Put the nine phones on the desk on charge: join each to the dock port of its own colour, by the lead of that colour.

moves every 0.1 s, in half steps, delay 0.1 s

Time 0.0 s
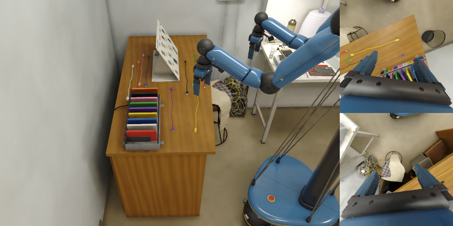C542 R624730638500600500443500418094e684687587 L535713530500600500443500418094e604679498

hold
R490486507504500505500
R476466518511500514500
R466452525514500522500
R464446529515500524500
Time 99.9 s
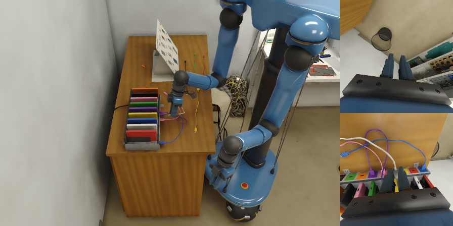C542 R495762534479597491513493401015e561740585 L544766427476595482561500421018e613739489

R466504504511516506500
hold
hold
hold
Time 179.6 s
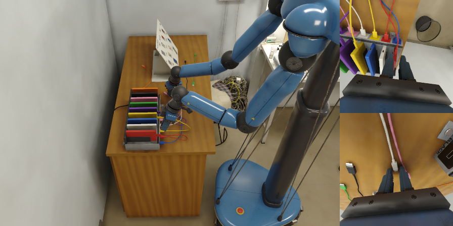C542 R495786611484594531410500456020e575698573 L487752501465594499502500400018e578706466

hold
hold
hold
hold
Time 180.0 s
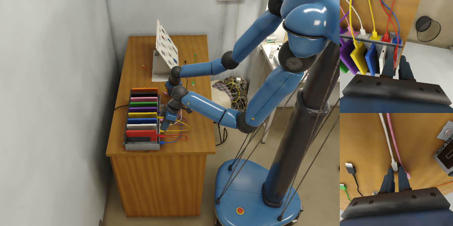C542 R495786611484594531410499456011e575698573 L487752501465594499502500400018e578706466

R504500499
R504492497
R505478493
R506464491
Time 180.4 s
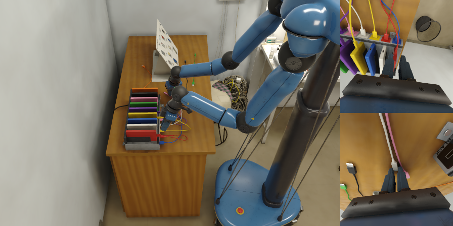C542 R496785611485594531410500456011e577699572 L487752502465594499502500400018e578706466

R505466493
R503484495
hold
hold
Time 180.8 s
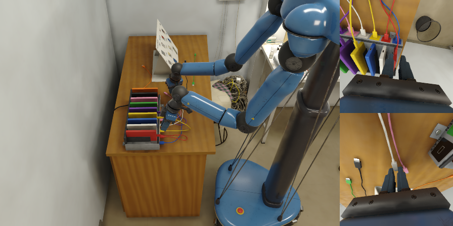C542 R497779609485594531410500456011e579701571 L487752502465594499502500400018e578706466

hold
hold
R498494482488490500500 L508498517504500501500
R495488466475480499500 L515498534511500502500
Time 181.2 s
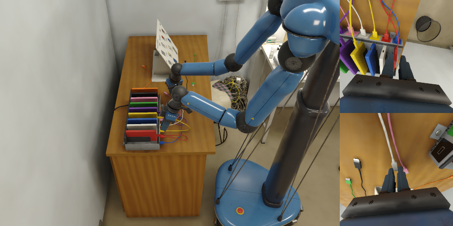C542 R496779609484594530411500455011e580701571 L487752502465594500502500400018e578706466

R496486462471476500500 L518498539513500502500
R498486460472476502500 L519498541512500500500
R500486459472476504500 L519498541512500500500
R500484459473474506500 L518498539512500500500
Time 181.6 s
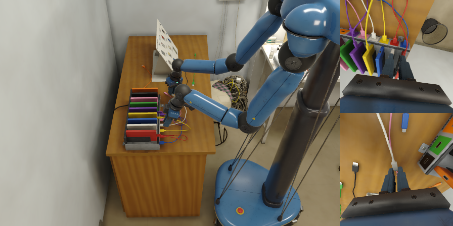C542 R496776600480598507420488441011e582702572 L491752511464593508502509400018e580707466

R499482457473474508500 L520498539512500500500
R501482457473476508500 L520496537513500502500
R501480457473476510500 L518496537513500502500
R501478457474476511500 L516496538512500500500
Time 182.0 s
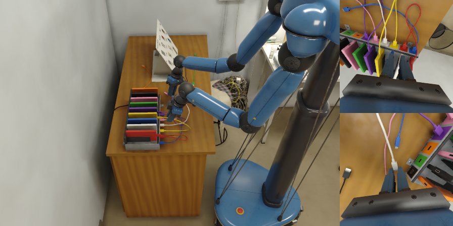C542 R496772591476595483434471431011e584702574 L495751519464592516502518402018e583707466

R501476457474478511500 L518496537512500500500
R501476457474478513500 L520496537512500500500
R499476455473478516500 L519496535512502500500
R501474455473478516500 L519496535512502500500
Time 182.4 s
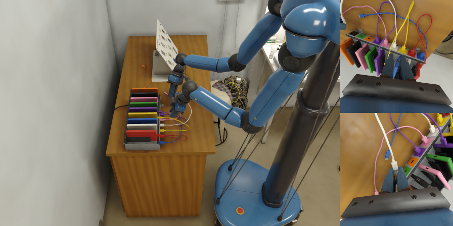C542 R496767581472587460451451428011e585703574 L499751528464590525502527404018e584707466

R501472455475480517500 L518496537512500500500
R503474453475480517500 L518494537512500500500
R503474453475480519500 L520494537515500501500
R504476450475480519500 L522494536515500501500
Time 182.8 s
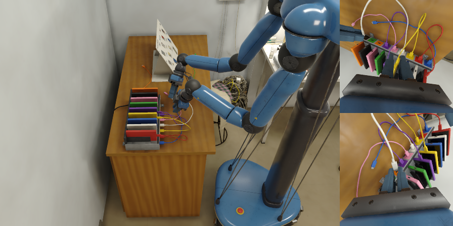C542 R496762571469573440470432433011e586703575 L503750536464587533502536407018e586708466

R506478448476480521500 L522494538514500499500
R505482446476482523500 L522494538514500499500
R507488445478484523500 L522494538514500499500
R508492447480486522500 L519492535512502500500
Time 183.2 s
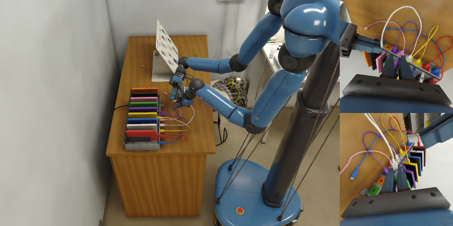C542 R497757559468556423491418444011e587703574 L508748544464584542502546411018e588708466

R504494469487492515500 L513494522
hold
R500498500 L500500500502500500500
hold
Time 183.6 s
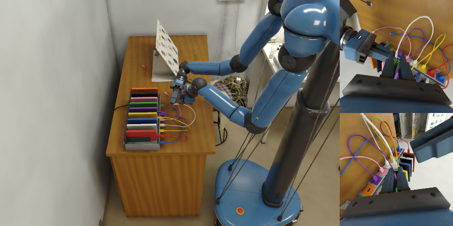C542 R498756554468547418501413450011e587704573 L510748548465582546501549413018e588708466

hold
L492520510
R500500500 L484538520502500498500
L484538522
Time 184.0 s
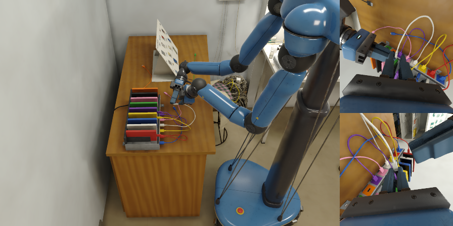C542 R498756553468547418501413450011e587704573 L509751550465582546502550413018e586708468

L485530517
L490524512
L494516509
hold
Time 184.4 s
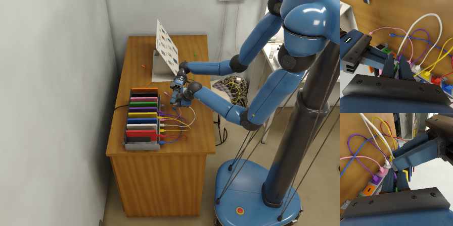C542 R498756554468547418501413450011e587703573 L506757553466582547502550414018e583707471

hold
L500500500500500500482
hold
hold
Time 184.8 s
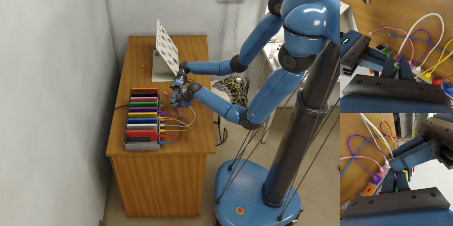C542 R498756554468547418501413450011e587704573 L506758554466582547502550414018e583707471

hold
hold
hold
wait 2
R500500500500500500512
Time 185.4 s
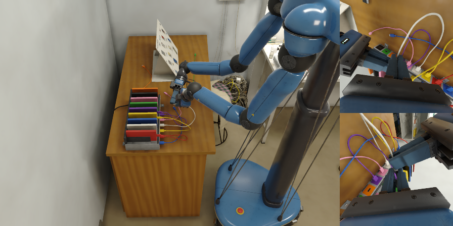C542 R498756554468547418501413450011e587704573 L506758554466582547502550414006e583707471

hold
hold
hold
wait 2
R507492513
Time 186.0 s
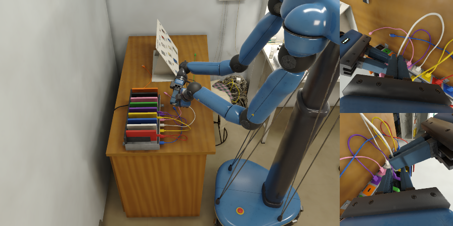C542 R498756554468547418501413450023e587704573 L506758554466582547502550414006e583707471

R516478538
R517474552503504493500 L498498492498500500500
R509482553509508484500 L494496481492500502500
R501496543514512477500 L488496472488500500500
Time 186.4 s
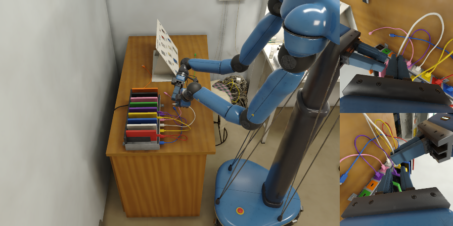C542 R500753562468550419497414448023e589704575 L505758552466582546502549413006e583707471

R492506530515516474500 L485496468487500498500
R490510522515518474500 L485496466487500498500
R490510520517518474500 L487494464486500501500
R490510520517518474500 L487494466486498501500
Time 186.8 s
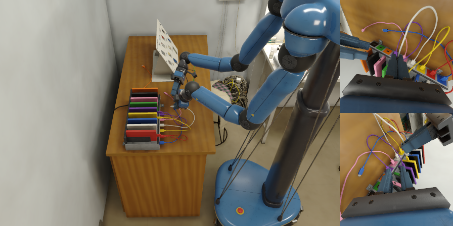C542 R499754569469564430474424441023e588703575 L502757545466586538502540409006e582706470

R492508520518520476500 L487494468486498501500
R494508522518520476500 L487494468488500500500
R494508522518520476500 L487494466488500500500
R494508522518520478500 L485494466487500498500
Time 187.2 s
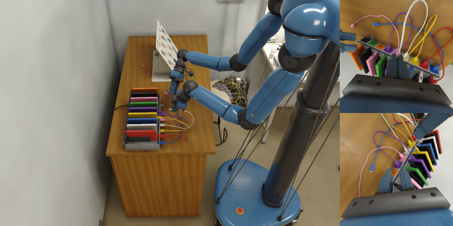C542 R497756574474578444452439437023e585703575 L499756538465589529502531405006e581706470

R496506521518522478500 L485494466485500499500
R498504521518522480500 L487494466486500501500
R500504520518522480500 L487494466488500500500
R500504520518524480500 L487494466488500500500
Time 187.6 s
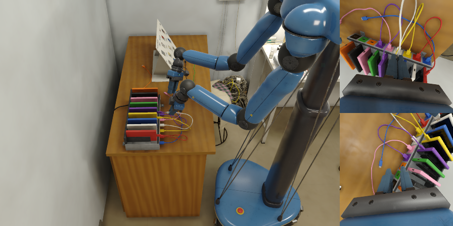C542 R496757578479589459433457440023e583702574 L496755530466592520502522402006e579706470

R500504520519524482500 L487494468488500500500
R502502520521522483500 L487494466488500500500
R502502522521524483500 L487494466488500500500
R502500520519524484500 L487494466488500500500
